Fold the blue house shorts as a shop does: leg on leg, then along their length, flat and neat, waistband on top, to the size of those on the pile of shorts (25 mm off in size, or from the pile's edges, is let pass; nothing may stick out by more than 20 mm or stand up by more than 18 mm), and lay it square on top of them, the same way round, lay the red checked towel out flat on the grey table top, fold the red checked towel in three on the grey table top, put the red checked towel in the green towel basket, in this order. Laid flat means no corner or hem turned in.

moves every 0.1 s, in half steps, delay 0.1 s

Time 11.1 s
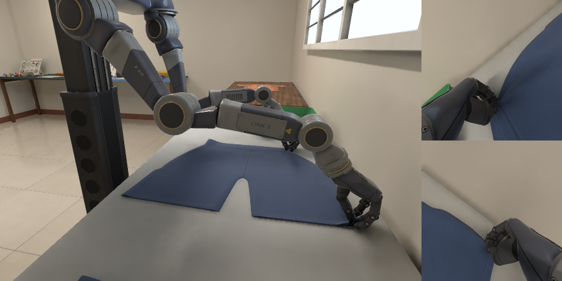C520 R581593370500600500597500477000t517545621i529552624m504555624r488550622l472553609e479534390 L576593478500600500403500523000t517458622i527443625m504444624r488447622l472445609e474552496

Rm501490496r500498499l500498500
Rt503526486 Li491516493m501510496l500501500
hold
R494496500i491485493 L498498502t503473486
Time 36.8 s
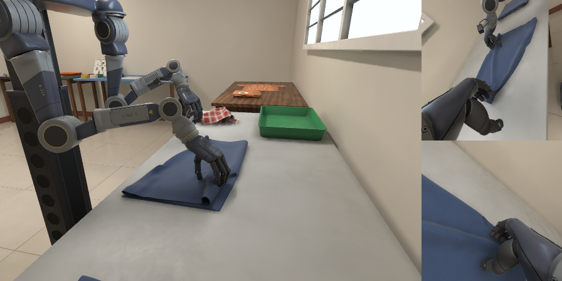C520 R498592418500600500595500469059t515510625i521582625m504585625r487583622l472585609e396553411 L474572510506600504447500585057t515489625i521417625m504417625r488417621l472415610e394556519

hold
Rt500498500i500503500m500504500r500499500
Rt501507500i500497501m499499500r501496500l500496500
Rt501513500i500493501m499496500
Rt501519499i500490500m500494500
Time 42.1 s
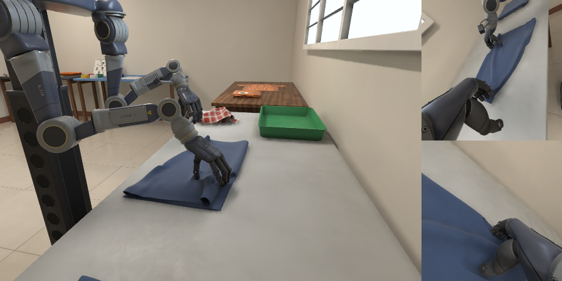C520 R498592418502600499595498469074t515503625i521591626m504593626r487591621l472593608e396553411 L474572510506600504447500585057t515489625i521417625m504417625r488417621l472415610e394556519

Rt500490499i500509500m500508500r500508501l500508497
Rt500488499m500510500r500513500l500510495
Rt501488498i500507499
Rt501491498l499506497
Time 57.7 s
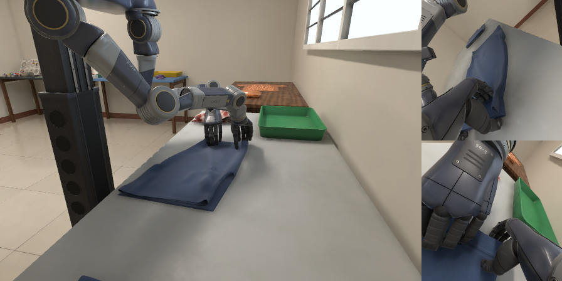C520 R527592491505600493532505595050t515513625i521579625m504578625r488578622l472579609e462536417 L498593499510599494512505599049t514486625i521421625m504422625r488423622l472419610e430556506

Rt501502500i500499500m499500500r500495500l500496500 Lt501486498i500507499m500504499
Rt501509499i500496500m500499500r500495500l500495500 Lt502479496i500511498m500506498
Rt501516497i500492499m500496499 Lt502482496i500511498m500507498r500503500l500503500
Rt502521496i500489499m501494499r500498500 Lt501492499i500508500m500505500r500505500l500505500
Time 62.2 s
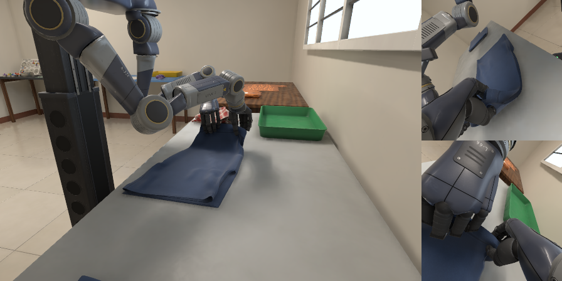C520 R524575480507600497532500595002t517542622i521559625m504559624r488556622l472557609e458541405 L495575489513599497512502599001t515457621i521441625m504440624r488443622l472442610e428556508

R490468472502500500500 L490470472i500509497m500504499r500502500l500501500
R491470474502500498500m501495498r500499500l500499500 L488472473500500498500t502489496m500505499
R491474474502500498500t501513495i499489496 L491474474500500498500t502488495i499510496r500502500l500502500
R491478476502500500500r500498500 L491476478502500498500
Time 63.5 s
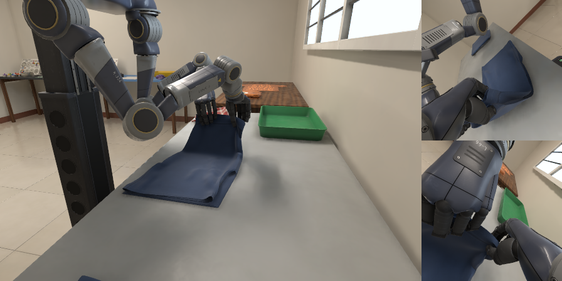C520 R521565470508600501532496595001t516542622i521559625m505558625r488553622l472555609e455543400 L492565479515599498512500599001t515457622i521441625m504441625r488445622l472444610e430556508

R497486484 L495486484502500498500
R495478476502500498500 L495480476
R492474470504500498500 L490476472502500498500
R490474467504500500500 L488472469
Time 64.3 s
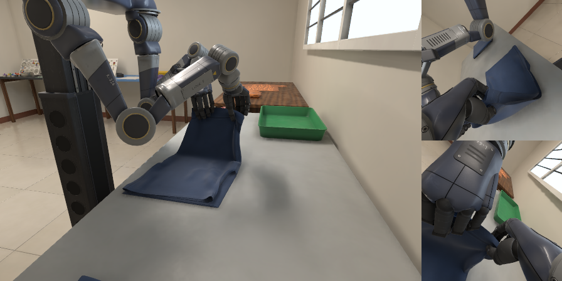C520 R518554457511599505532492594001t516543622i521559625m505558625r488553622l472555609e451545395 L489554466518598501512497599001t515457622i521441625m504441625r488445622l472444610e437557505

R485466449504500498500 L483466451
R483464445504500498500 L483464445502500498500
R483464441504500500500 L481464441e549492477
R480464435504500500500 L478464437502500500500e557490483
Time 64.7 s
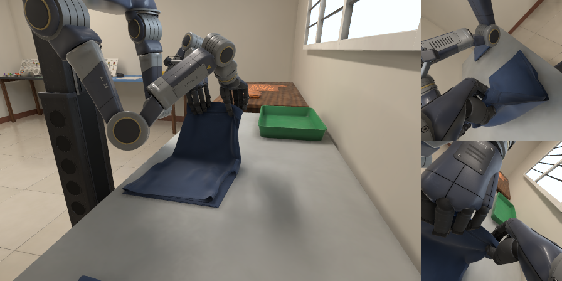C520 R515547445512599508532488594001t516543622i521559625m505559625r488553622l472555609e448546391 L486547454519598503512494599001t515457622i521441625m504441625r488445622l472444610e446556500

R480466431504500498500 L480468433504500500500e557486477
R480476427504500498500 L478476427e546484469
R478494423504500500500i500488496 L476494423502500500500
R478510423504500500500 L476510423502500500500
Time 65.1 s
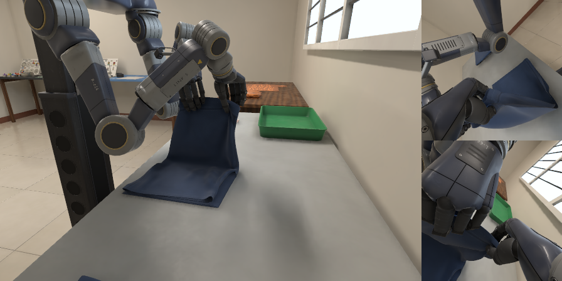C520 R510542429514598511532485594001t517543622i521560625m505559625r488553622l472555609e444547387 L482542438520598506512491599001t515457622i521441625m504441625r488445622l472444610e456553494

R478524427506500498500 L476524425502500500500
R478532431506500498500 L478532431502500500500
R480536435504500498500 L480536437
R483536441504500500500 L483538441502500500500
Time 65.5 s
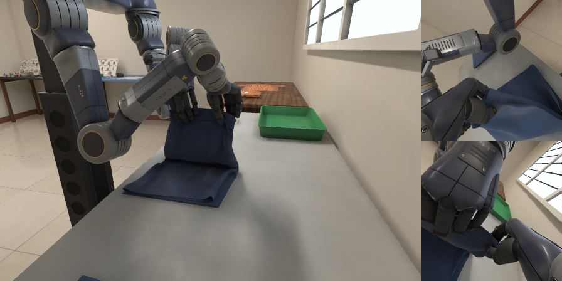C520 R506549414516598516532480593001t517543622i522559626m505559625r488553622l472555609e434551387 L477549422520598509512489599001t515457622i521441625m504441625r488445622l472444610e456552490

R485538445504500500500 L483538445
R485538449504500498500m500495498 L483538447502500500500
R485538451 L485540451
R485538453502500498500 L485540453502502502500
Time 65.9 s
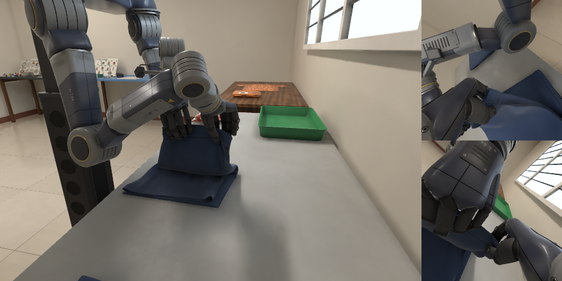C520 R503557402517597519531477592001t517543622i522559626m504558625r488553622l472555609e428553388 L474557410520597512512486598001t515457622i521441625m504441625r488445622l472444610e456551487

R486536457504500498500 L486540457
R488538459504500498500 L486538459502500500500m501505498
R488538461504500498500 L488538461
R488536465 L488540463500500502500
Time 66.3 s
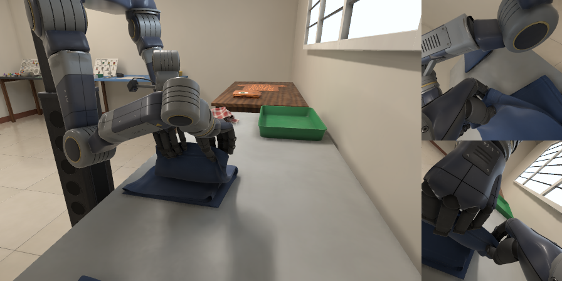C520 R500566392518596523531473591001t517543622i522559626m504558625r488553622l472555609e425553388 L471566400520597514512484598001t516457622i521441625m504442625r488445622l472444610e456549483

R488536467502500500500 L488540467502500504500
R490536469504500500500 L488538469
R490536470 L490536470500500502500
R490534472502500498500 L491536474
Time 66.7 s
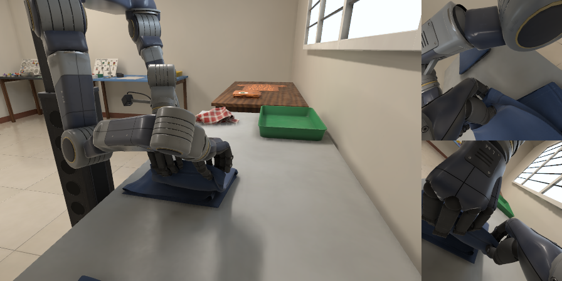C520 R498575384519595525531470590001t517543622i522559626m504558625r488553622l472555609e424553388 L469574392518597516512482598001t516457622i521441625m504442625r488445622l472444610e456548480

R493532474 L491534476502500500500
R493530478502502498500 L491532478502500500500
R495528480 L493530480500500502500
R495522486502500500500 L493524488
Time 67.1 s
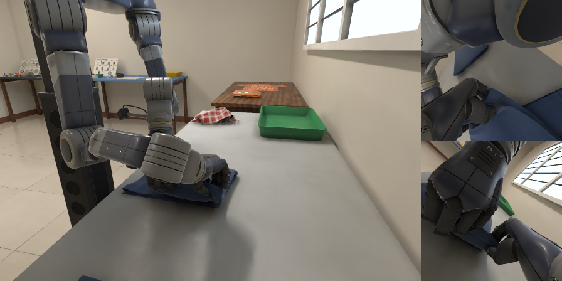C520 R496582379520594527531468589001t517543622i522559626m504558625r488553622l472555609e424553387 L468582387517597517512480597001t516457622i521441625m504442625r488445622l472444610e456547477

L496510496
L498500502500500500500
hold
L498498502
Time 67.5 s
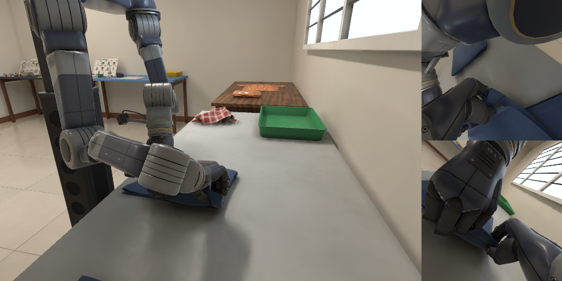C520 R496583378520594528531467589001t517543622i522559626m504558625r488553622l472555609e424553386 L467583386517597517512480597001t516457622i521441625m504442625r488445622l472444610e456547477

hold
R500500500 L498500500502500500500
R498504500502500498500 L496504500504500500500
R498508498506500498500 L496508498508500500500
R498510496508500498500 L496510496512500499500
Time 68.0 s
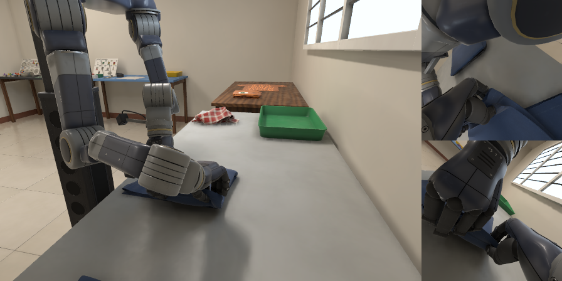C520 R496584378521593529530466589001t517543622i522559626m504558625r488553622l472555609e424553386 L467584386517597520512478597001t516457622i521441625m504442625r488445622l472444610e457546475

R498510494508500496500 L496512496512498499500
R498512496508500496500 L496514496512500499500
R498512496510500495500 L496512496514500499500
R498512496510502497500 L496512496514500499500
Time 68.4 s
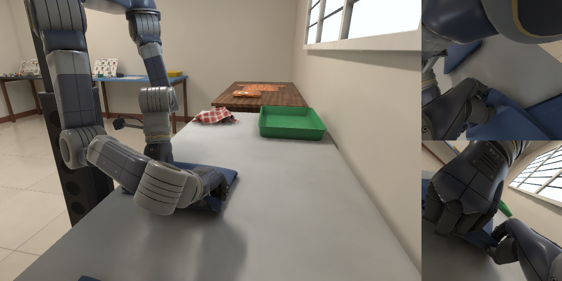C520 R496587377523591535529459586001t517543622i522560626m504558625r488553622l472555609e424553385 L467587385518594529512468594001t516457622i521441625m504442625r488445622l472444610e458542469

R498510498508502498500 L494510496512500497500
R498508498506500498500 L496508498510500497500
R498506498504500498500 L496506500506500500500
R500502500
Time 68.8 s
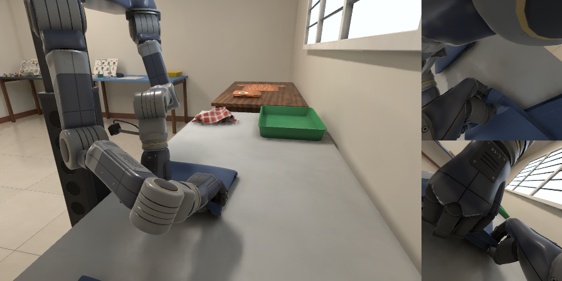C520 R495589376525588541529453584001t517543622i522560626m504558625r488553622l472555609e425552384 L467589384519591538511460591001t516457622i521441625m504442625r488445622l472444610e458539464

hold
hold
R497498490 L493500490
R493498478t500506497i499493497m500498499r499504500l500504500 L491500478t501494498i500506498m500501499r500497500l500497500
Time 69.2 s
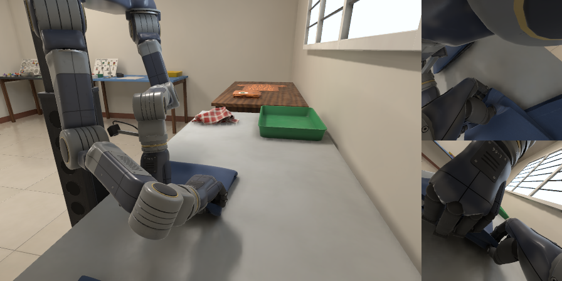C520 R495590376525588541529453583001t517543622i522560626m504558625r488553622l472555609e425552383 L466590383519591538511460591001t516457622i521441625m504442625r488445622l472444610e457538463

R492498472t499492501i499503499m500506500r499512500l500509500 L490498472t500508501i500496500m500494500r500491500l500492500
R492496472498500500500t498482502i499510499m500512500r500515500l500513500 L489498475t499518502i500489500m500488500r500487500l501489500
R493494474494500502500t498480502i500512500m500512500r501511500l500514500 L491496476494500500500t500520502i500487500m500488500r500490499l499487500
R491496478490502505500t499484501r500511500 L493494478490500501500t500518501r500491500l500490500
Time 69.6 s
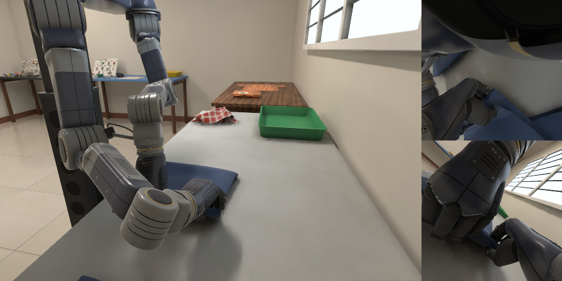C520 R494589369525588540529453584019t516532624i521565625m504566625r487565622l472565609e426551380 L464590377519591538511460591019t515468624i521435625m504434625r488435622l472435610e457534459

R493494482490502505500t500493500r500505500l501506500e493496488 L493494480490500501500t500507500i500497500m500497500
R493494484490502503500t500499500i500501500 L493494482490500501500t500501500
R495494486490502503500 L495494486490498503500
R495496490492502502500i500499500 L495496490490500503500
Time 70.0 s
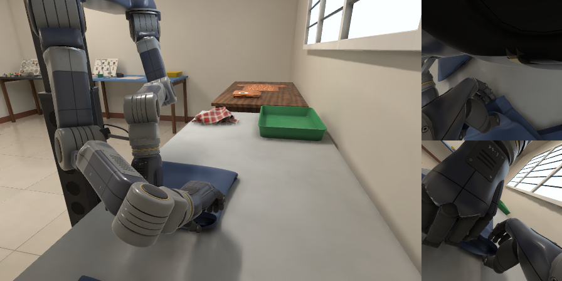C520 R493589364524591533532461586035t515522624i521572625m504571625r488572622l473573609e425550379 L463589372518593531512467594035t515479624i521429625m504429625r488429622l472427610e456534458

R496496496492502502500 L498496496492500500500
R498496500494502502500 L500496500494500500500
hold
L498498502498500500500
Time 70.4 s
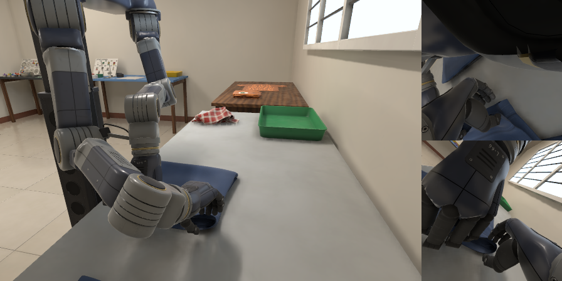C520 R492588363522593528534465588033t515522624i521571625m504571625r488572622l473573609e425551379 L463588371517595526512472595034t515478624i521429625m504429625r488429622l472427610e456535459

hold
R498498502
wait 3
R498498504 L500498504
hold
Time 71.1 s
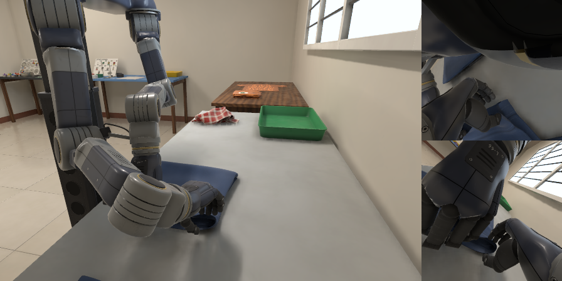C520 R492588363522593528533465588033t515522624i521571625m504571625r488572622l473573609e424551379 L463588371517595526512472595034t515478624i521429625m504429625r488429622l472427610e456535460

hold
hold
R498496494496500502500 L496496496496500500500
R497492484492500502500 L495494490490500501500
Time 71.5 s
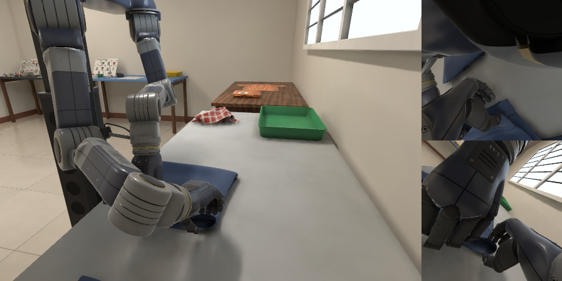C520 R492588363522594527534466588033t515522624i521571625m504571625r488572622l473573609e425551379 L463588370517595524512473596034t515478624i521429625m504429625r488429622l472427610e456536460

R497488482492500502500 L495492488488500501500
R499486488492500502500 L495492490488500501500
R504480496492500502500 L496488494486500501500
R506474502492502502500 L496486498486500501500
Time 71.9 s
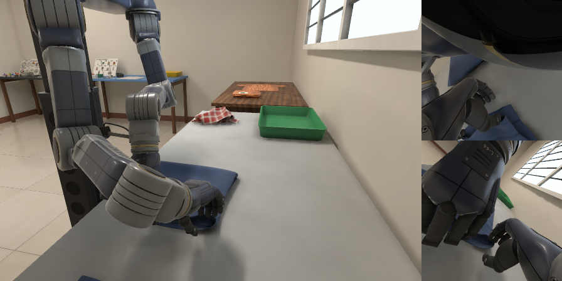C520 R492585359520596522534472590033t515522624i521571625m504571625r488572622l473573609e425550377 L462586367516598515512483598034t515478624i521429625m504429625r488429622l472427610e456538462

R510466507492504502500 L496480506488500501500
R515462513492502504500 L499472512488500501500
R519460517492502504500 L499468520490500499500
R521464521492504502500 L499464526490500499500
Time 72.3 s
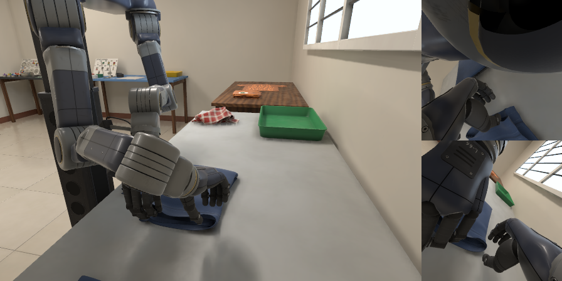C520 R496577361517597515537479591033t515522624i521571625m504571625r488572622l473573609e427550377 L462581369516598506512492599034t515478624i521429625m504429625r488429622l472427610e456542468

R521472525492502502500 L500464532488500499500
R520480529492500502500 L500466536488500499500
R522486535494500502500 L500474538492500498500
R524488541496500502500 L502482542496500498500
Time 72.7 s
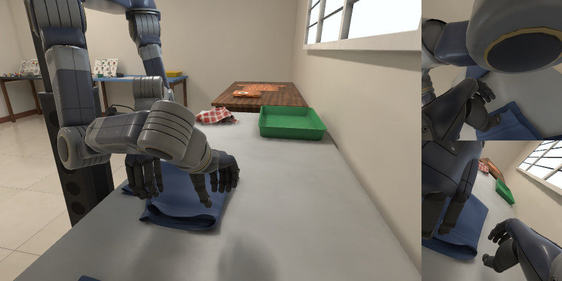C520 R501573367515598510538485591033t515522624i521571625m504571625r488572622l473573609e429550378 L462574376517599498512500599034t515478624i521429625m504429625r488429622l472427610e455547476

R527488547494500502500 L505488550498500498500
R527490553 L505488558498500498500
R525492559494500500500 L508490566
R525492561494500500500 L508490570500500498500
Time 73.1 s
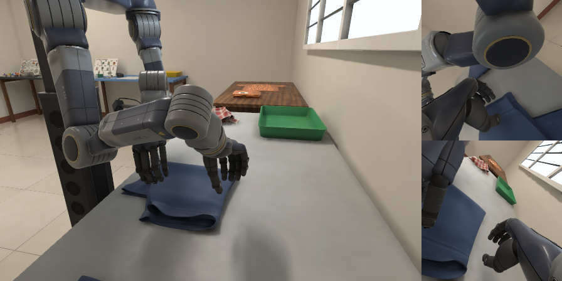C520 R507571378514599506538489592033t515522624i521571625m504571625r488572622l473573609e431550381 L464571388518598496512502599034t515478624i521429625m504429625r488429622l472427610e452552486

R528492563494500502500 L508492572500500498500
R526494563494500502500 L510494572498500498500
R523496559 L512496571498500498500
R519498557496500500500 L512496567
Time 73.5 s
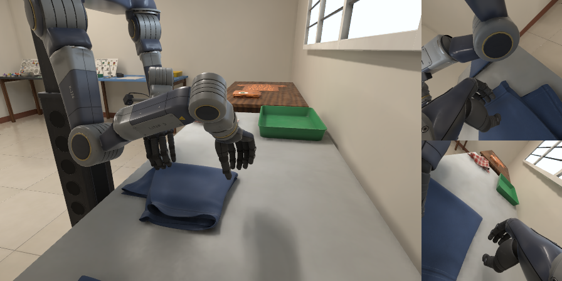C520 R513570391512599502539493592033t515522624i521571625m504572625r488572622l473573609e433550384 L466570404519598494512504599034t515478624i521429625m504429625r488429622l472427610e445555499

R517498555 L512498563500500498500
R517498553496500500500 L511500559
R517500551 L511500557
R515500549498500502500 L513502553500500500500
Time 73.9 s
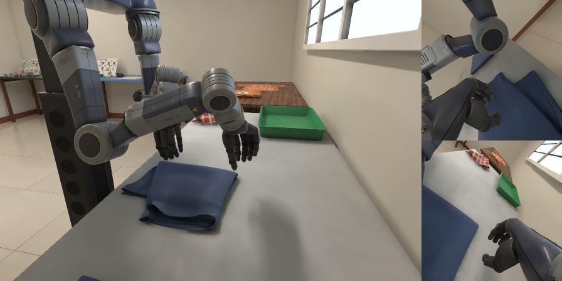C520 R517570403511599499538497592033t515522624i521571625m504572625r488572622l473573609e436550386 L469570417520598493512504599034t515478624i521429625m504429625r488429622l472427610e438556508

R515502545498502502500 L513502551
R514502543 L511502547500500500500
R510500541498500500500 L512502543
R508500538 L510502541498500500500
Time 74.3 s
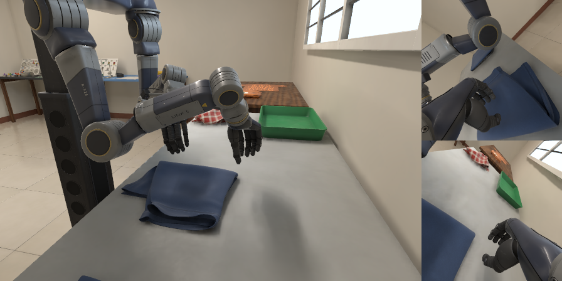C520 R520570412510599497539499592033t515522624i521571625m504572625r488572622l473573609e438549387 L472570428520598493512505599034t515478624i521429625m504429625r488429622l472427610e431556513

R508502534498500500500 L510504537
R508502530 L508504532
R503502518 L505502518
R498500506
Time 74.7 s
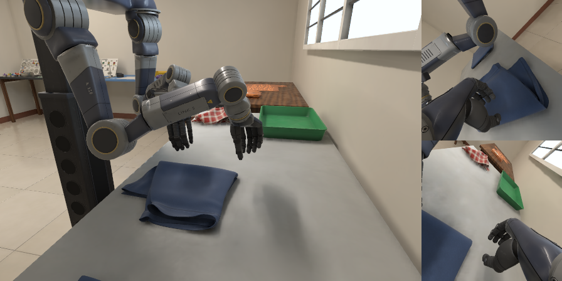C520 R522571418509599496539500592033t515522624i521571625m504572625r488572622l473573609e440549388 L474571434520598492512506599034t515478624i521429625m504429625r488429622l472427610e426555516

L498498500
hold
hold
hold
L498500500
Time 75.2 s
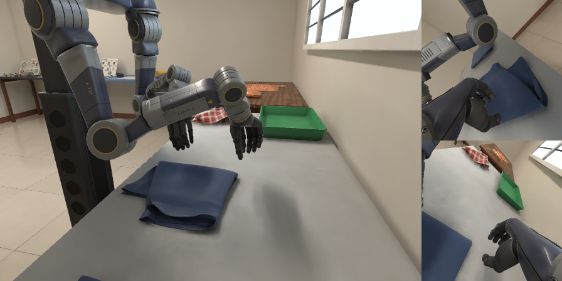C520 R522571418510599496539499592033t515522624i521571625m504572625r488572622l473573609e440549388 L474571434520598492512505599034t515478624i521429625m504429625r488429622l472427610e426555516

R500500500 L498500498
hold
R498498500
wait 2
B496500500
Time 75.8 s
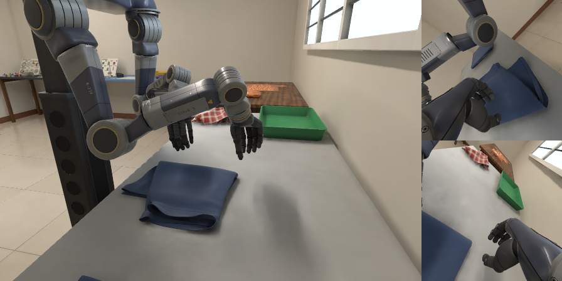C520 R522571418510599497539499592033t515522624i521571625m504572625r488572622l473573609e440549388 L474571434520598492512505599034t515478624i521429625m504429625r488429622l472427610e426555516

B484499499
B470499499
R488494501498500498500 B463499499
B468499499
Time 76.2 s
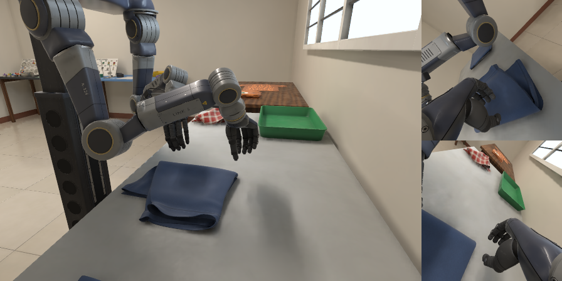C520 R514571419509600496539500592033t515522624i521571625m504572625r488572622l473573609e429549391 L466571435519598492512505599034t515478624i521429625m504429625r488429622l472427610e415555518

B483499499
hold
hold
hold
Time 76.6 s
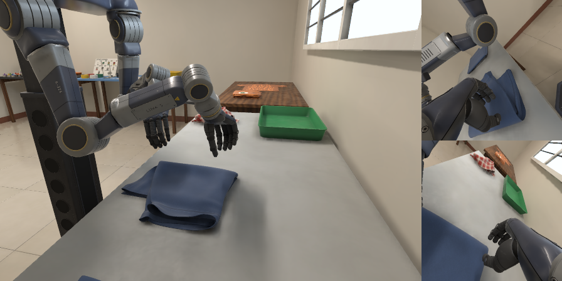C520 R506571420510599496540500592033t515522624i521571625m504572625r488572622l473573609e425549391 L458571437520598492513505599034t515478624i521429625m504429625r488429622l472427610e411556519

hold
hold
hold
hold
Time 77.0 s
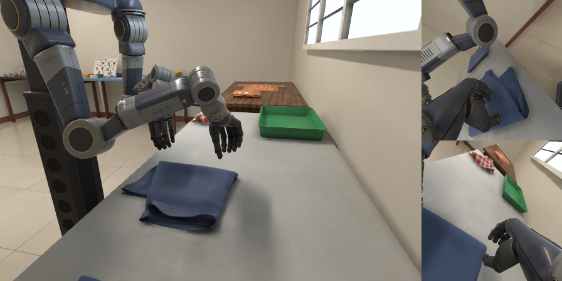C520 R507571420510599496540500592033t515522624i521571625m504572625r488572622l473573609e425549391 L459571437520598492513505599034t515478624i521429625m504429625r488429622l472427610e411555519

hold
hold
R498504504498498500500t500498500i500503500m500502500r500502500l500503500 L500504502t500502500i500497500m500498500r500497500l501497500
R496510506496498500500t500490500i500511500m500510500r500510500l500509500 L500510504498502502500t500510500i500489500m500490500r500489500l501489500
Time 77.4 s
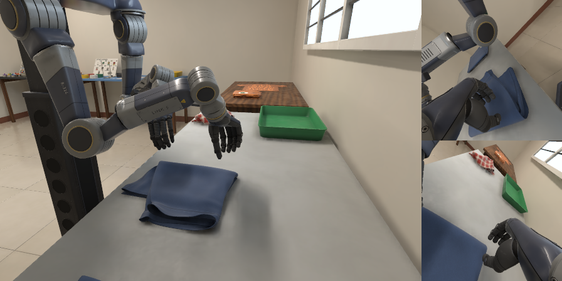C520 R507571420510599496539500592033t515522624i521571625m504572625r488572622l473573609e425549391 L459571436520598492513505599034t515478624i521429625m504429625r488429622l472427610e411555519

R496514506496498500500 L504516504496504502500r500490500l501491499
R498518508496496500500l500507500 L506518504496504502500i500493500l500493499
R499520510494494500500 L508520504498506502500
R499522510494494502500 L508522504498506502500
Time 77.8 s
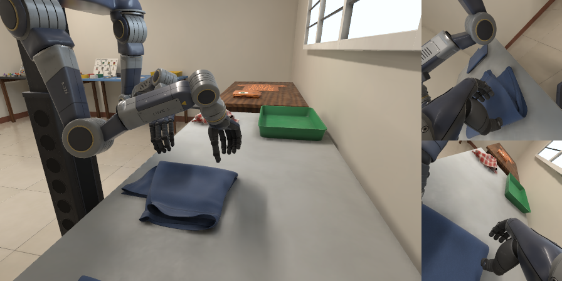C520 R507575421509599492537504593053t515513624i521581625m504581625r488581622l473583610e425549392 L461575437518598489516508598053t515487624i521419625m504419625r487418622l473417609e410555519

R498522508494496502500 L506522504496504504500
R498520508494496500500 L506522506496504504500
R497520510494496500500 L506520506496506502500
R496518508494496500500 L506518504498506502500
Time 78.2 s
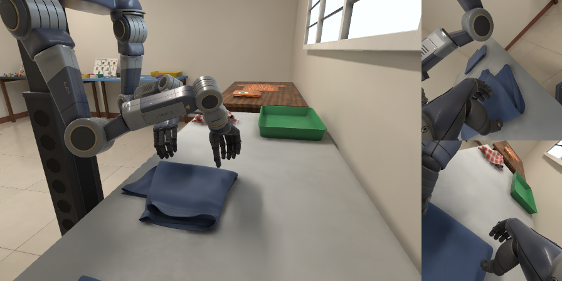C520 R507580423508599488533508594054t515513624i521581625m504581625r488582622l473584610e425549392 L462580438514598487519511598054t515488624i521419625m504419625r487418622l473416609e410555519

R498516506494496500500 L506516504498504502500
R498512506496496500500 L504512502498502502500
R498506504 L500508502
R498500502500500500500
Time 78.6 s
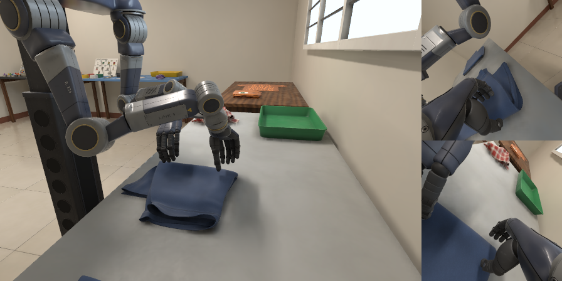C520 R507584424508598485531512594054t515513624i521581625m504581625r488582622l473584610e426549393 L464583438512598485522512597054t515488624i521419625m504419625r487418622l473416609e410555518

hold
hold
R500504500 L498504500
R500510500 L498510500
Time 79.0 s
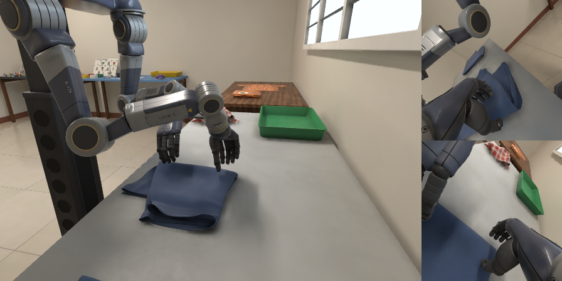C520 R507584424508599485531512594054t515513624i521581625m504581625r488582622l473584610e426549393 L464584438512598485522512597054t515488624i521419625m504419625r487418622l473416609e410555518

R498514500 L498514500
R496516500502500500500 L498516500
R498516500 L498518500
R498516500502500498500 L498520502
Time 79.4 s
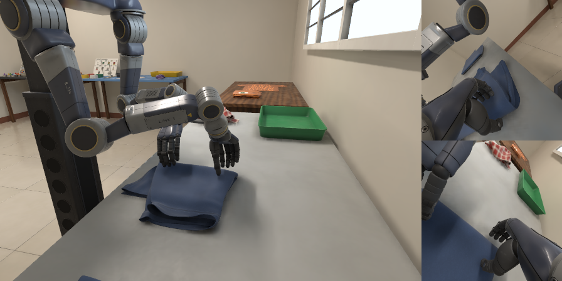C520 R507588424508599486531511594054t515513624i521581625m504581625r488582622l473584610e425550393 L464588438512598485522512597054t515488624i521419625m504419625r487418622l473416609e409555519

R498518500 L500520502498500500500
R498518500 L500518500
R498514500502500500500 L498514500
R498510500 L498510500
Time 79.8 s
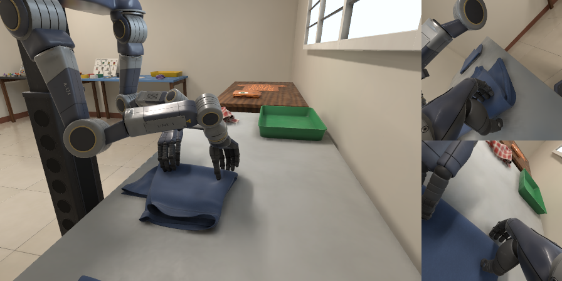C520 R507591424509599487531510595054t515512624i521581625m504581625r488582622l473584610e423550394 L464592438512598484522513597054t515488624i521419625m504419625r487418622l473416609e408555519

R498508500 L498506500
hold
hold
R498502500498500500500t500505500i500496500m500496500r500496500l500497500 L500504500498500500500t500495500i500504500m500504500r500504500l500505500
R498502500496500500500t500506500i500495500r500495500 L500504502496500500500t500494500i500505500m500505500r500505500l500506500
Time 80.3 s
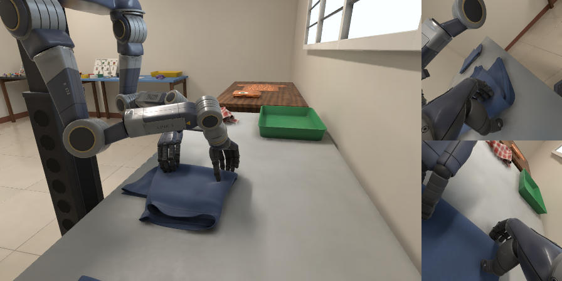C520 R507592424509599487531510595054t515512624i521581625m504581625r488582622l473584610e423550394 L464592438512598484522513597054t515488624i521419625m504419625r487418622l473416609e408555519

R500502502494500502500m500496500r500495500l500497500 L498504502494500500500i500505500r500505500l500506500
R500504502494500502500t500505500i500495500m500496500r500496500l500497500 L498504500494500502500i500505500m500504500r500504500
Rt500501500i500500501m500499500r500497500l500496500 Lt501498500i500501500m500501500r500505500l500504500
R498504498t500506499i500497500m500499500r500496500l500494500 Lt502491499i500504500m500502500r500505500
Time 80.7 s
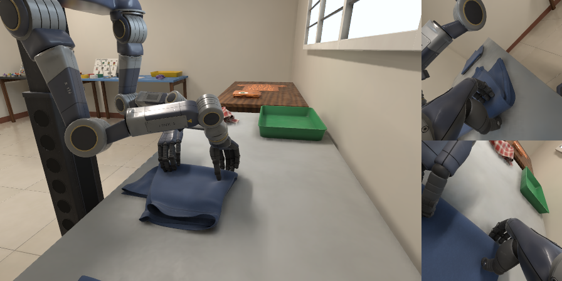C520 R507592425508598484531513594045t515516624i521577625m504576625r488576622l473579610e424550394 L464592438512597480522517596044t514484624i521424625m504424625r488424622l473423609e407555519

Rt501514498i500493499m500497500r500496500 Lt502482497i500508499m500504499l500503500
Rt502523496i500488498m500495499l500497500 Lt503477495i500512498m500506498r500502500l500502500
Rt502521495i500488498m500494499r500497500l500497500 Lt501486497i500509498m500506499r500503500l500504500
R498502500498500500500t501516496i500491499m500494499r500496500l500495500 L498500502498500500500t501491499i500508499m500506500r500505500l500505500
